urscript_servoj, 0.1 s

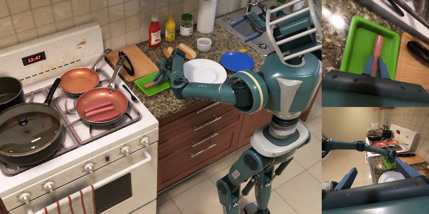R joints 49 38 -20 123 -79 70 -25, 395 -56 1264, 14 94 -31, 98 -9 16, 110. L joints 65 26 -72 64 -146 90 132, 621 287 935, 26 48 -84, 95 1 31, 14. Torso joints 480. Camera -716 1143 2272, 60 -40 -69, -54 -84 2
servoj([0.8473, 0.6575, -0.3516, 2.1493, -1.3872, 1.2276, -0.4282]) # right
rq_move(0) # right
servoj([1.1356, 0.4509, -1.2620, 1.1209, -2.5418, 1.5743, 2.3052]) # left
rq_move(222) # left
set_torso([0.480])

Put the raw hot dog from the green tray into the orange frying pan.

servoj([0.8477, 0.6578, -0.3512, 2.1507, -1.3872, 1.2276, -0.4270]) # right
servoj([1.1664, 0.4848, -1.2457, 1.1733, -2.5205, 1.6221, 2.2871]) # left
rq_move(224) # left
